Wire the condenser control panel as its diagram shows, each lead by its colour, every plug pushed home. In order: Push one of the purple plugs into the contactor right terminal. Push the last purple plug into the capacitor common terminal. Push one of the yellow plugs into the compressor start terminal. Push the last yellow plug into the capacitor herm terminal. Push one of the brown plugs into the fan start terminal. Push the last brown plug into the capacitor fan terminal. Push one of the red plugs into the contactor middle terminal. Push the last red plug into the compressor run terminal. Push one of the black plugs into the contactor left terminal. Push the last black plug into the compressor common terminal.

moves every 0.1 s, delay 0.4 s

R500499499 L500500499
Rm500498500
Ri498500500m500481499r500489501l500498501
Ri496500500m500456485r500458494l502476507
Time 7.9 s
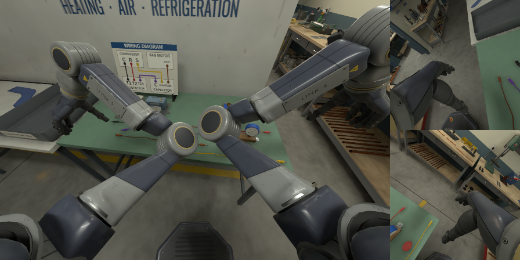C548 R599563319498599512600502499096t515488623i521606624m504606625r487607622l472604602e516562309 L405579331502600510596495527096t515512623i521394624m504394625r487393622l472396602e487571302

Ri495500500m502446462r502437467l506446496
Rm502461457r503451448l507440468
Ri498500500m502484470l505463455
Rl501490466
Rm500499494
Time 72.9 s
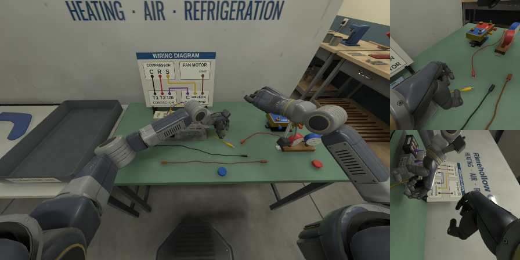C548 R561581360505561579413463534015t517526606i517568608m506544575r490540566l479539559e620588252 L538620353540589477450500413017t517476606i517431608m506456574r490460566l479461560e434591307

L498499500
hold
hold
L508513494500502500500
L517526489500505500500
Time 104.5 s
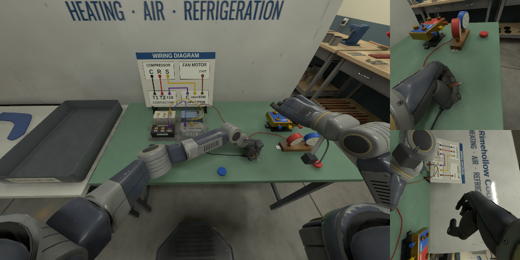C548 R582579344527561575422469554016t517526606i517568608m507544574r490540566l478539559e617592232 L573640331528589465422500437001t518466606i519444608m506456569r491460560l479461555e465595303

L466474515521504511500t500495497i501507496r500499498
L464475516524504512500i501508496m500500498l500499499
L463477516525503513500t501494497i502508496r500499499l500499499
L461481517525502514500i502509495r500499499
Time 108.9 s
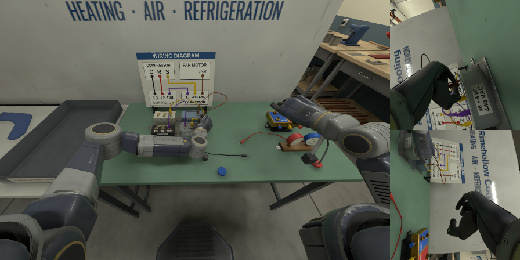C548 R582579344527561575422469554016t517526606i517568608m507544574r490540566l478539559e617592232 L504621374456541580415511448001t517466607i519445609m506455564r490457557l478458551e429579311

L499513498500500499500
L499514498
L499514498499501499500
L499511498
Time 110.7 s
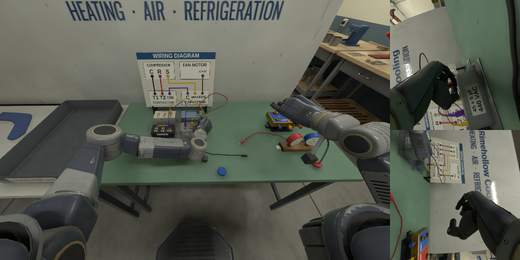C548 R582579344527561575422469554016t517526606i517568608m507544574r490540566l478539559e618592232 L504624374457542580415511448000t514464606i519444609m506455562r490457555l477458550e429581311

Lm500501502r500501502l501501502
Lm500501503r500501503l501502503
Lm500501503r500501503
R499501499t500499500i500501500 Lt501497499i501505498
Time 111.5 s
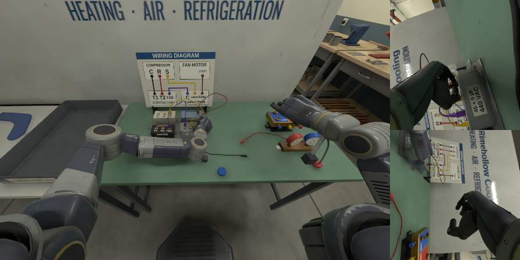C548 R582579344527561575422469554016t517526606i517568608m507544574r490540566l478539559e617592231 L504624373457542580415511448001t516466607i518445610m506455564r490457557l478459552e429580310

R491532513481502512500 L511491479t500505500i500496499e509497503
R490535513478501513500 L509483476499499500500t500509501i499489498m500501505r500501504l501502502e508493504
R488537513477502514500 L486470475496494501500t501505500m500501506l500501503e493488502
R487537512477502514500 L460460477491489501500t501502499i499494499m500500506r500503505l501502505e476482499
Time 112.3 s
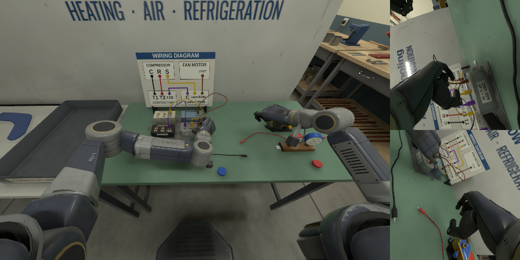C548 R575605352505594535433477570017t518525606i517569608m507544574r490540566l478539559e619589249 L503613360452545575418508443016t516475607i517432608m506456568r490458560l478459553e430578312

R488530502481501513500e489505523 L437458491486498496500
R489526500483500512500e488507521 L435461491488500495500l500500501
R490521499486500510500e488508517 L434463491493501495500
R493516499490500507500e491505512 L440466492497501496500
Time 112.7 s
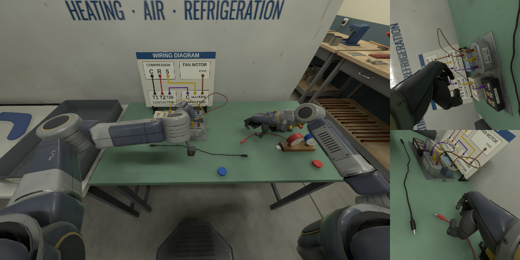C548 R568621355483598499437490577017t518525606i517569608m507544574r490540566l478539559e617589262 L478593354444560557426494433016t517475606i517431608m506456574r491460565l479462558e412567307

R496509498495500504500 L464480495
L489493498
R501500500500500500500 L500499500
hold
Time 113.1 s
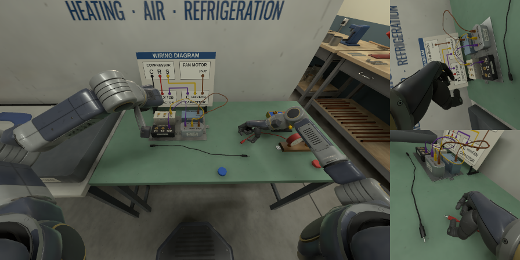C548 R563633354466591475439499579017t518525606i517569608m507544574r490540566l478539559e612593271 L450577351449571548425490435015t517474606i517432608m506456574r491460566l479462559e390562290

hold
hold
hold
R501499499
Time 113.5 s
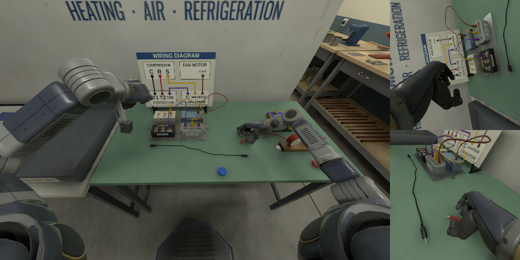C548 R563634354464589472439500579017t518525606i517569608m507544574r490540566l478539559e611593273 L444574350449572547425490435015t517474606i517432608m506456574r491460566l479462559e384562283

hold
hold
hold
R499508498t500504500i500496500
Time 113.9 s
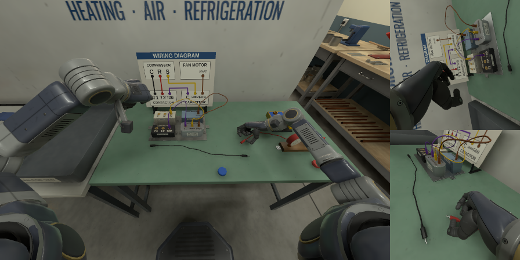C548 R563634354464589473439500579017t518525606i517569608m507544574r490540566l478539559e611593273 L444574350449572547425490435015t517474606i517432608m506456574r491460566l479462559e384562283

R499516498t500505500i501495500
R500517498499499500500i501495500
R500513499i501495500
R499508499t500501500i500495500
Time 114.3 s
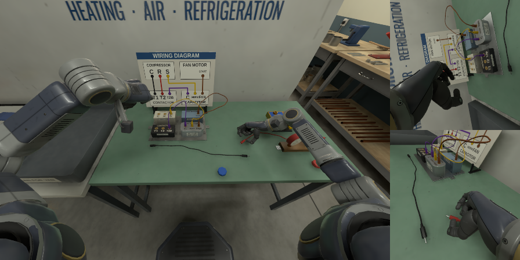C548 R563634354464589473439499579017t518525606i517569608m507544574r490540566l478539559e611593273 L444574350449572547425490435015t517474606i517432608m506456574r491460566l479462559e384562283

R499504499t500502500i500495500
R500501499t500503500i500495500
Rt500504500i501495500
Rt500504500i501495500
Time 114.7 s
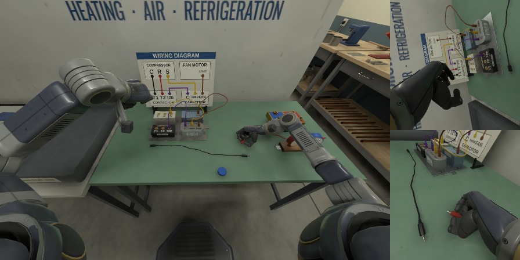C548 R563641354464589471438500578008t518530606i518562608m507544574r490540566l478539559e609596273 L444574350449572547425490435015t517474606i517432608m506456574r491460566l479462559e384562283

Rt500500499i500499500
Rt500502498i500497498m500500499r500500499l501501499
Rt500506497i501495496m500500497r500500497l501501497
Rt500507497i501494496
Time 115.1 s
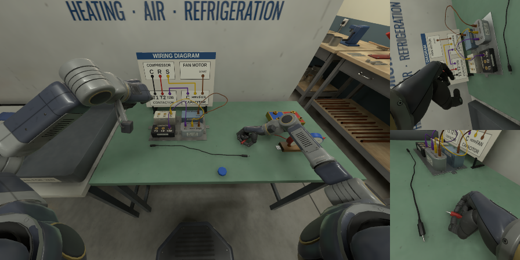C548 R563642354464589472438500578003t518533606i519557608m507544574r490540566l478539559e609597273 L444574350449572547425490435015t517474606i517432608m506456574r491460566l479462559e384562283

R501497499t500507497i501493497m500500497r500500497l501500497
R500491499501500499500m500500497r500500497
R499479499502500499500t500504498i501495498m500500497l500500498
R495469498503499498500t500502499i500497499m500500497r500500497l500500498e508486500
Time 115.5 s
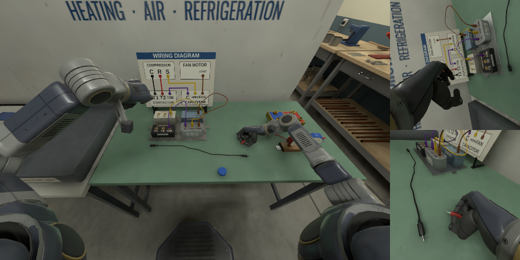C548 R563642354464589472438500578001t518534605i519556607m507544572r490540564l479540557e609597273 L444574350449572547425490435015t517474606i517432608m506456574r491460566l479462559e385562283

R480467495506497494500m500500497l500501498e509484501
R465469493510496490500i501496498m500500497r500501498e507486502
R451471491515494487500l500501499e504486507
R443473489518493486500e501484513
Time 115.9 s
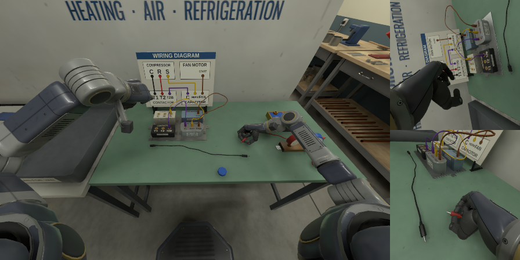C548 R563638354465590473438500578001t518534606i519556608m507544569r490540561l479540555e610595272 L444574350449572547425490435015t517474606i517432608m506456574r491460566l479462559e384562283

R439475489520492486500r500501499e496482522
R438476489522491487500e490481529
R438479490522491488500
R438482493522490488500
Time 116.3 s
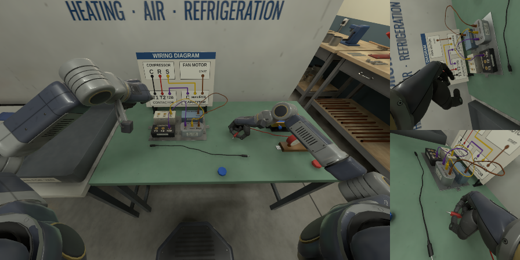C548 R546623351483598488432497573001t518534606i519557608m507544565r490541559l479541553e613588273 L444574350449572547425490435015t517474606i517432608m506456574r491460566l479462559e384562283

R438487498523490488500
R438492503523491489500e454492544
R437495506523492489500t501503498i501495497r500501499e444493542
R437497507524494489500t501504498i501494497m500501499l500501499e438497536
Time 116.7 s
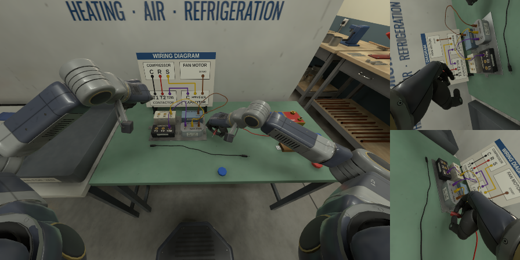C548 R519613349503598520421490560001t518534606i519557608m507544565r490542558l479541553e609580286 L444574350449572547425490435015t517474606i517432608m506456574r491460566l479462559e384562283

R437499509524495489500t500505498m500501498r499501498e433499529
R439502512524497489500t500506497i501493496e431501521
R444505517523499489500i501492496l500500499e432501513
R450509521520501490500e435502505
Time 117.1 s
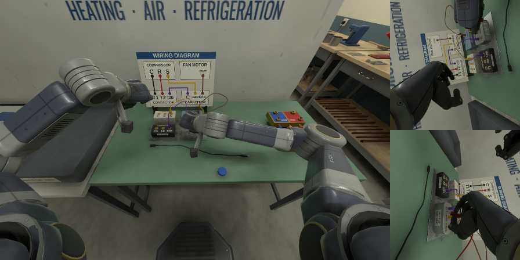C548 R492609352515583553412487545001t518534606i519556608m507544565r490542558l479541552e589576305 L444574350449572547425490435015t517474606i517432608m506456574r491460566l479462559e385562283

R461512525515504491500t501507497i502492496e443503499
R474514527510507492500e452503495
R490518524506508494500
R501521520502508495500
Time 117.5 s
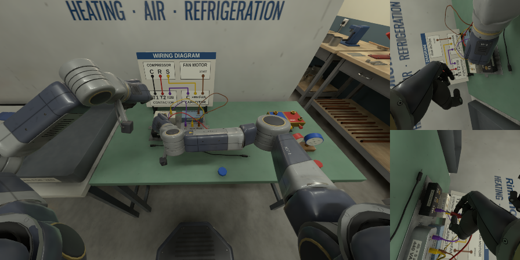C548 R465610359524557578408488537001t518534606i519556608m507545563r490543556l478542551e559576316 L444574350449572547425490435015t517474606i517432608m506456574r491460566l479462559e385562283

R506517513500505497500
R505509506500502499500
R504504503
Rt500504498i499495497
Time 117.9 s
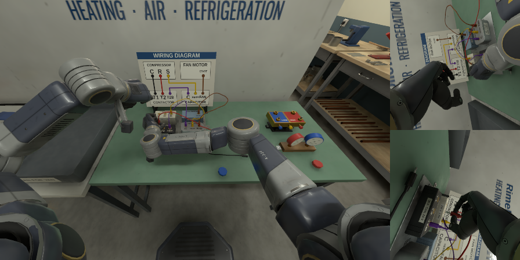C548 R456616370538543582411493545001t518534606i520556608m507545563r490543556l478542551e537577314 L445574350449572547425490435015t517474606i517432608m506456574r491460566l479462559e385562283

Rt500503499i499496498l501500501
Rm500500501r500500501
hold
Rm500499502r500500501l500499501
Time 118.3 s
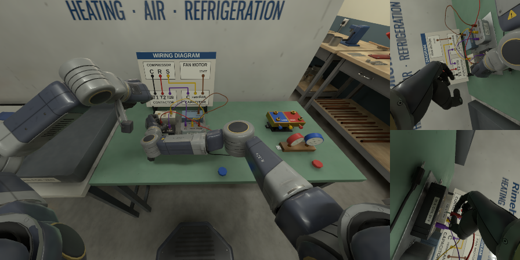C548 R457620373542542581412495548001t518534606i520556608m507545563r490543556l478542551e534579313 L445574350449572547425490435015t517474606i517432608m506456574r491460566l479462559e385562283

R502499499
R503499499
hold
hold
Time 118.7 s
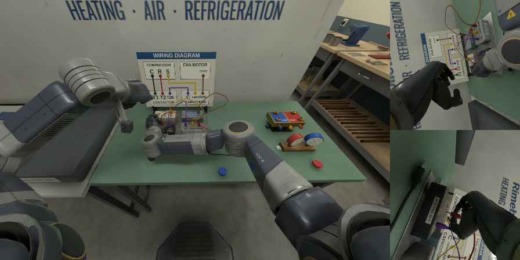C548 R457620373542542581412495548002t518534607i519556608m507545564r490543557l478542552e534579313 L444574350449572547425490435015t517474606i517432608m506456574r491460566l479462559e385562283

hold
R500502499499499498500
R500505499498498496500
R500505499499498496500
R500505499
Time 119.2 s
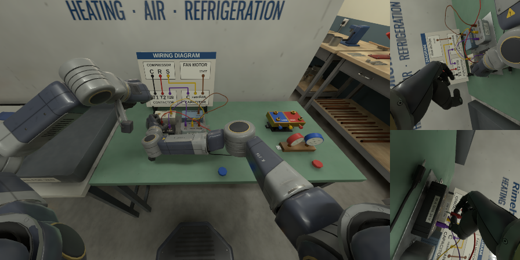C548 R457620373542542581412495548002t518534607i519556608m507544565r490543557l478541552e535579313 L444574350449572547425490435015t517474606i517432608m506456574r491460566l479462559e385562283

R501505499
R501504499
R501504499500500500500
R501504499
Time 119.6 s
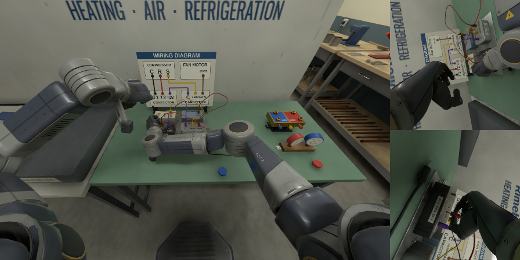C548 R457622373542542581411499546002t518534607i519556608m507544565r490543557l478541552e534579313 L444574350449572547425490435015t517474606i517432608m506456574r491460566l479462559e385562283

R501503499
Rt501504498
Rt501505498i501494497m500501499
Rt501506497r500500499l501501499
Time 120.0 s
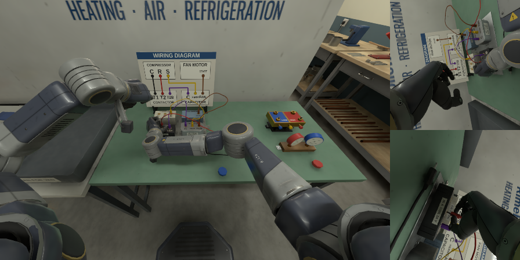C548 R457624373542541581411500546001t518534607i519556608m507544565r490543557l478541552e534580312 L444574350449572547425490435015t517474606i517432608m506456574r491460566l479462559e385562283

Rt502509496i502491495
R502502499t503517490i504484489m500500501r500500501l501500500
R503504498500500501500t504526482i506476480r500500501
R503507498501500502500t505528479i507474477m500500499r500501500
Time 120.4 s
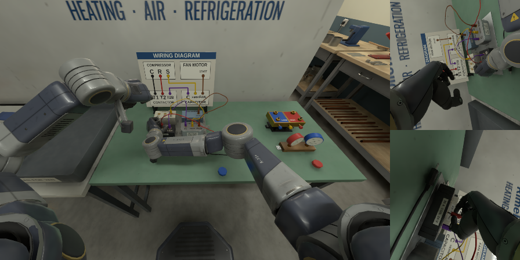C548 R457625373542541581411500546001t518534606i519556608m507544565r490543557l478541552e534581312 L444574350449572547425490435015t517474606i517432608m506456574r491460566l479462559e385562283

R502510497501500502500t504528480i507473477r500501499l500500499
R502511497500500502500i507473476r500500498
R502512497500500502500l500501499
R502515497t506527480m500500499r500500499e499504498
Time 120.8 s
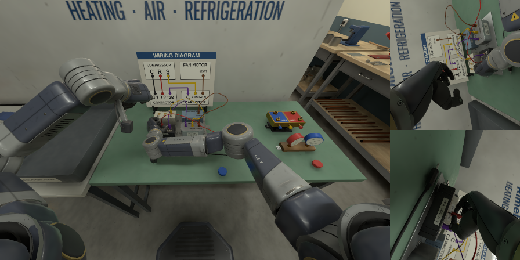C548 R457625373542541581411499546001t518535606i519556608m507545565r490542558l479541552e534581312 L444574350449572547425490435015t517474606i517432608m506456574r491460566l479462559e385562283

R502516497499500501500
R502513497
hold
R501506498497500498500
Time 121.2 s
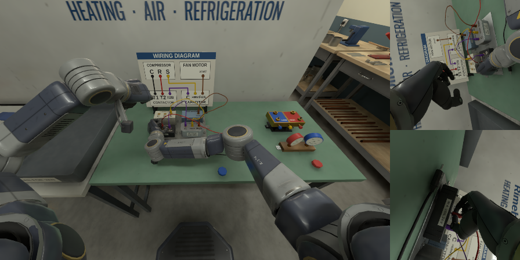C548 R457627373540541582411495546000t516537605i518557609m507545563r490543556l478541551e534583312 L444573350449572547425490435015t517474606i517432608m506456574r491460566l479462559e385562284

R500500499496500495500
R499499499
hold
hold
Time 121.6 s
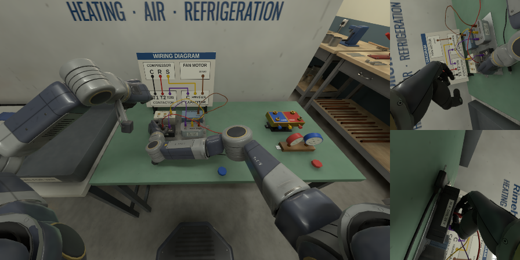C548 R457628373540541582411494546000t514537605i518558609m507545563r490543556l478542551e534583312 L444574351449572547425490435015t517474606i517432608m506456574r491460566l479462559e385562284

R500500499t505523483i506474480
R501500499t504520486i505477483m500501499r500501499l500500499
Rt503516490i504481487m500501498r500501498l500501499
R501499499t503512493i503485491m500501498l500501498
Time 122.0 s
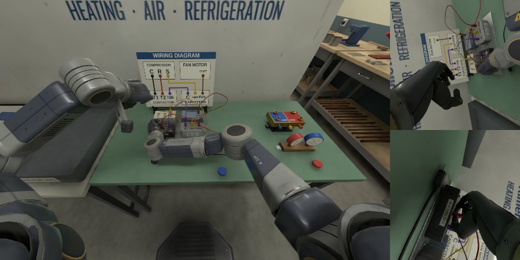C548 R457628373542542581411499546000t516537606i518557609m507545563r490543556l478542551e534582312 L444574350449572547425490435015t517474606i517432608m506456574r491460566l479462559e385562283

R501498499t502507496i502489494
R501496499t501504497i501492496l500499500
Rt501502499i501495498m500499501r500500501l500499501
Rt500501499i501496498m500498504r500499503l501499503
Rm500498505r500498504l501499504
Rm500499505r500498504
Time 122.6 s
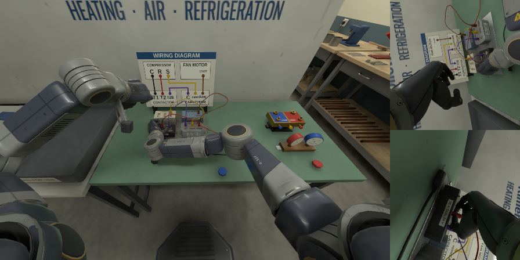C548 R457628373542542581411499546001t516536606i519557609m507546560r490544554l478543549e534582312 L444574350449572547425490435015t517474606i517432608m506456574r491460566l479462559e385562283

R502498499i500497498m500500502r500499502 Lt500501500i500498500
R501498497t500501500i500499500m500500499r500501499l500500499 L504500503500499497500
R500497495t500499500i500501500m500500497r500500498 L506502508500497493500
R497496490t500497500i500502500r500500498 L508504514499495490500
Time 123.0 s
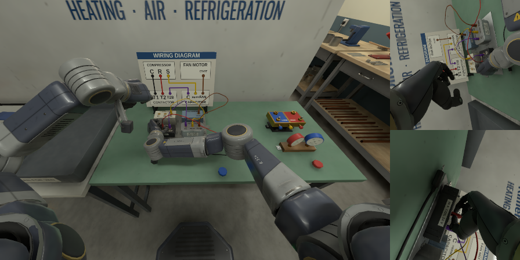C548 R457627373542542581411499546001t517535606i519557609m507544564r490542557l478541552e534582312 L445574350449572547425490435015t517474606i517432608m506456574r491460566l479462559e385562283

R494495484t500496500i500503499r500501499l500501499 L510506519498495488500
R490490478t500494501i499507499m500500501r500500501l500500501 L513507523498494486500
R492485475499501501500t500492501i499509499m500500506r500499504l501499504e493493500 L515508524497493485500
R515481476494503505500t500495500m500499507l500499503e516492507 L518510524497493484500
